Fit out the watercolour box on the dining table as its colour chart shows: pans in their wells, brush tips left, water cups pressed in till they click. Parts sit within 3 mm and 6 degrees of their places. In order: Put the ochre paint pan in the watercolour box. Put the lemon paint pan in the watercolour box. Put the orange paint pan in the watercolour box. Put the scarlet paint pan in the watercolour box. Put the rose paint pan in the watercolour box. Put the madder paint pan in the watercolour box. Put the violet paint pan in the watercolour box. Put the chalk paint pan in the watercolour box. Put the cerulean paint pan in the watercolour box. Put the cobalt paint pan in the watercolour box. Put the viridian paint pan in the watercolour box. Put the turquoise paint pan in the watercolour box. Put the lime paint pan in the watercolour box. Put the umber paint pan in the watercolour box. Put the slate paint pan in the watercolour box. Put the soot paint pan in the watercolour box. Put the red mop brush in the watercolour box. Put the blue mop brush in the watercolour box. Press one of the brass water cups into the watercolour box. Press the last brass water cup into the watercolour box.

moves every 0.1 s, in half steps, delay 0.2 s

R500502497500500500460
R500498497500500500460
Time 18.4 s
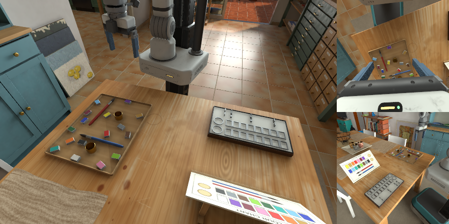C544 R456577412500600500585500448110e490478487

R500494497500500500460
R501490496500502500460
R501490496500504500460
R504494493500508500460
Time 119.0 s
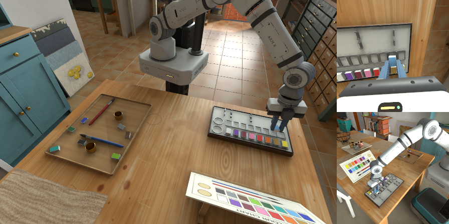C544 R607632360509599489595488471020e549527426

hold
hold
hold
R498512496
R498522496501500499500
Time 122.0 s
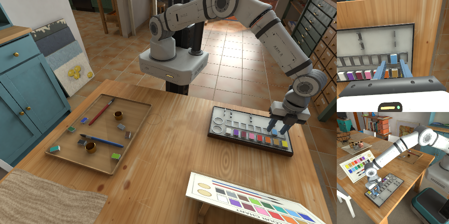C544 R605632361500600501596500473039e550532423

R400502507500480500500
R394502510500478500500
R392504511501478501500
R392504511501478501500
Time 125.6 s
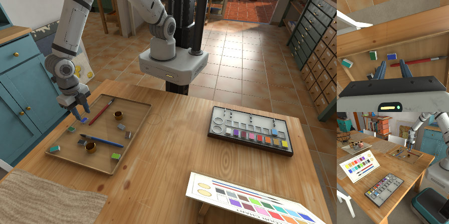C544 R407636381500600500542500591039e446511431

hold
hold
hold
R501512499
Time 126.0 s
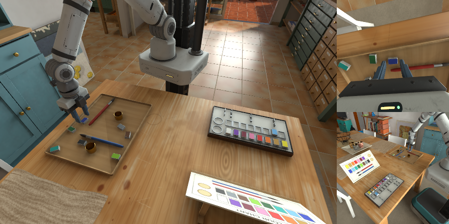C544 R407638381500600500540500592039e446512431

R501520499
R500522497
R500518497
R501514499
hold
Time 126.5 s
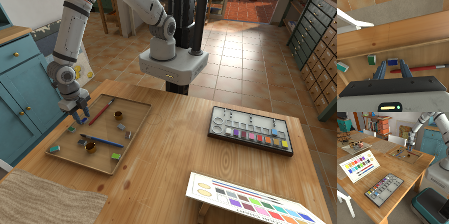C544 R407641381500600500540500592039e445514430

R499506499
R499504499
hold
hold
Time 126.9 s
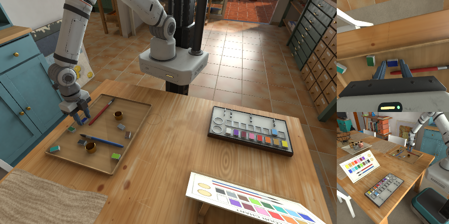C544 R407642381500600500540500592039e444514429

R500502497500500500489
hold
hold
R501504499
R501498499
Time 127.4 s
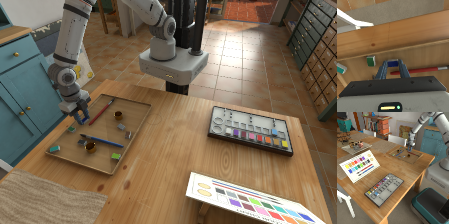C544 R407642381500600500540500592030e444514429

R501488499
R504474498
R514458496
R537454495500498500500
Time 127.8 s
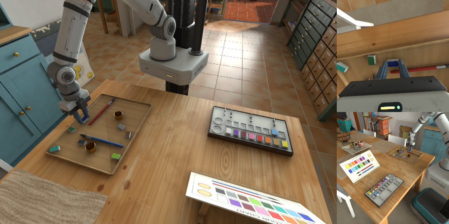C544 R407639381500600500540500592030e446512431

R565462491
R590478489
R604492485500498500500
R610500485
